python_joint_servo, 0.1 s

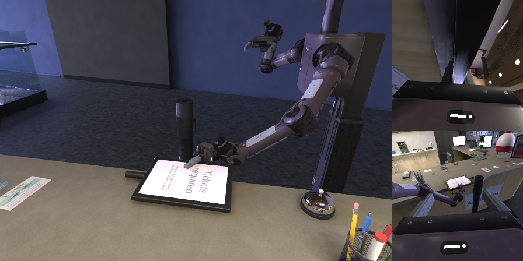R joints 52 40 -19 144 -65 -6 -75, 362 34 1236, 33 91 -24, 94 -34 0, 110. L joints 36 46 -75 59 71 -59 -31, 588 572 881, 49 87 0, -1 1 100, 16. Torso joints 717. Camera 418 1261 1363, 18 -89 -42, -98 -20 -1
right.servo_j([0.915, 0.703, -0.324, 2.515, -1.142, -0.098, -1.310])
right.gripper.move(0.110)
left.servo_j([0.629, 0.795, -1.317, 1.033, 1.232, -1.027, -0.549])
left.gripper.move(0.016)
torso.move(0.717)

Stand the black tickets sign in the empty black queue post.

right.servo_j([0.913, 0.704, -0.322, 2.517, -1.142, -0.097, -1.310])
left.servo_j([0.613, 0.830, -1.273, 1.104, 1.279, -0.995, -0.654])
left.gripper.move(0.000)
